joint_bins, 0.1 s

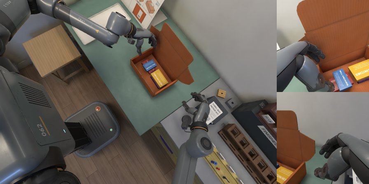R joints 30 80 -58 97 -7 12 123, 612 -240 963, 16 65 -74, 96 6 26, 38, tips 16 20 124, 26 74 125, 6 75 125, -15 75 121. L joints 45 61 -62 114 36 -48 82, 604 96 939, 3 -38 -93, -100 -1 -3, 68, tips 17 -4 123, 27 -89 125, 6 -89 124, -16 -90 121. Torso joints 680. Base. Camera 317 -180 1595, 18 16 -97, 82 -56 6

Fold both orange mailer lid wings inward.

132 124 125 122 133 130 134 102 128 128 128 128 128 128 128 128 128 128 128 128 121 141 134 128 141 147 122 172 128 125 128 128 128 128 128 131 128 128 130 128 128 128 128 128
